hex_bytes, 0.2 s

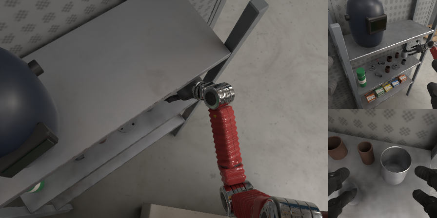R 118 1053 411, -58 68 45, 61 0 79, 86, tips 18 -51 147, 18 51 146, -18 51 146, -18 -51 146. L -157 539 -332, -5 37 93, 100 0 5, 126, tips 18 74 147, 18 -74 147, -18 -74 147, -18 74 147. Camera 1197, 9 96 28, 100 -10 0

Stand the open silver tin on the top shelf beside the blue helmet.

8478CA95F75E7538A850E800800800800800800800800800800800800800800800800800800000800800800800800800800800800800800800
